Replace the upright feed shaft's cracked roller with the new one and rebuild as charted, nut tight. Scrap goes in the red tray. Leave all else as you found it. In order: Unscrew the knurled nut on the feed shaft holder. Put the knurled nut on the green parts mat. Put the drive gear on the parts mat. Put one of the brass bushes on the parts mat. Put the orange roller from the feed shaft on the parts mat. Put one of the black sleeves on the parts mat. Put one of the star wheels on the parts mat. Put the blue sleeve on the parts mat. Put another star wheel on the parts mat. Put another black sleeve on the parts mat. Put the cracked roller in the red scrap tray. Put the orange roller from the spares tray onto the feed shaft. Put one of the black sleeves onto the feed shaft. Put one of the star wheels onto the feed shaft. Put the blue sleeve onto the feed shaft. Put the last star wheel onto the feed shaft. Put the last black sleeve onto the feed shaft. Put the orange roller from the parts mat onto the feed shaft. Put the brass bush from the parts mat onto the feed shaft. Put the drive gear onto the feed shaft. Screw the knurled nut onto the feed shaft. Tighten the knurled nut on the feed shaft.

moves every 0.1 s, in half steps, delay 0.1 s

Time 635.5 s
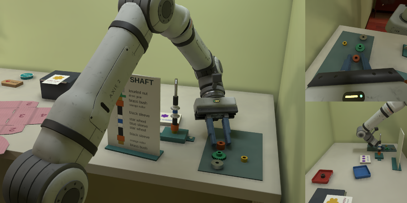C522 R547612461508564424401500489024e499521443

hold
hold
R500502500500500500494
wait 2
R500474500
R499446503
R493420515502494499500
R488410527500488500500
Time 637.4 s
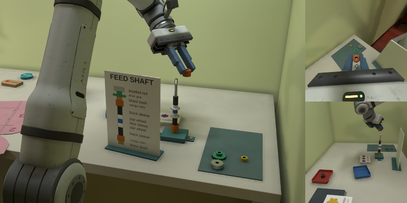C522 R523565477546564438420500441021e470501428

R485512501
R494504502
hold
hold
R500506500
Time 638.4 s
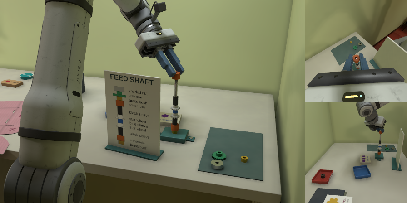C522 R518569477550565442425500434021e467500426

hold
hold
hold
R500534500
R500566500
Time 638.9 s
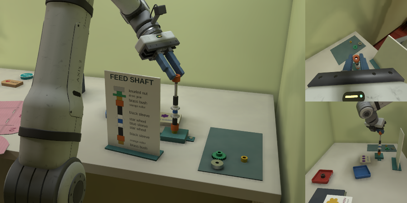C522 R518570477550565442425500434021e468500427

R500562500
R499536498
R499514498
hold
hold
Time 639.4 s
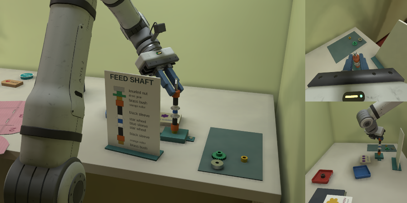C522 R518582477550565442425500434020e469502431

R500500500500500500516
hold
hold
hold
hold
hold
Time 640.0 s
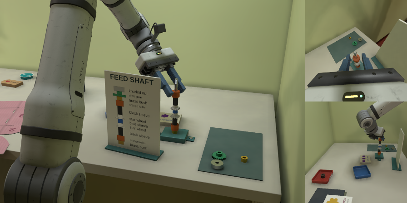C522 R518582478550564442425500434036e469502431

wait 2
R481500519
R471498539
R498490549500506500500
R539482546500512500500
R572482530500516500500
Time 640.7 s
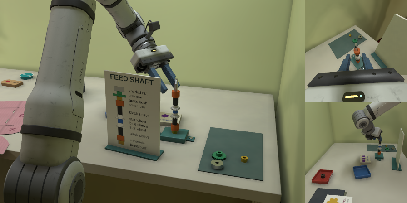C522 R515581484549564442424500436036e468505436

R587486513500520500500
R594496489500522500500
R590510471500524500500
R577526454499526498500
R564538440499526498500
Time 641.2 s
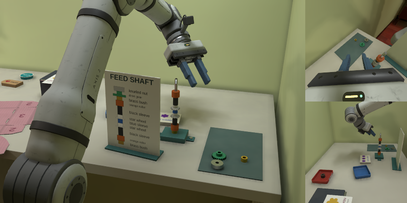C522 R537579486537565433413500452036e482513443

R551546432500524500500
R541550427500522500500
R534554425500522500500
R531554424500522500500
R531554424500520500500
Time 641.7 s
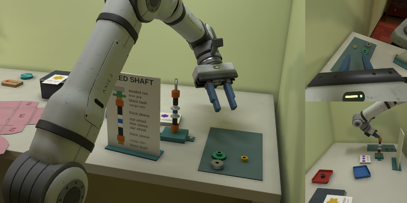C522 R551592468521564426404500473036e493516440

R530550428500518500500
R523540444500514500500
R516528461500510500500
R507516478500506500500
R503506490
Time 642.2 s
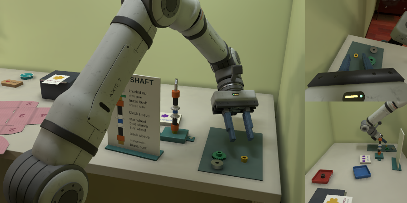C522 R558604451509564424401500488036e502517436

hold
R500500500
hold
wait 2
R501516491
R502532480
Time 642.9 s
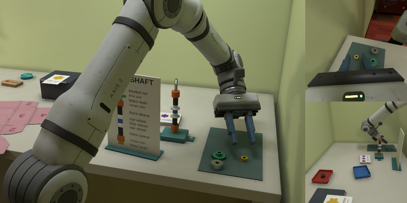C522 R559605450508564424401500489036e502517435

R503534478
R502528482502502499474
R501516489
R501506496500500500500
hold
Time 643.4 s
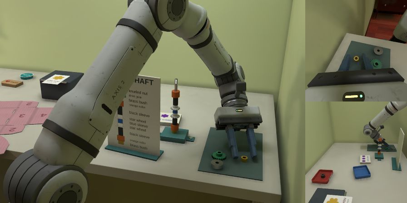C522 R559612446508565424401500490036e505519435

hold
R500500500
hold
hold
R500500500500500500495
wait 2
R498472501
R497444503
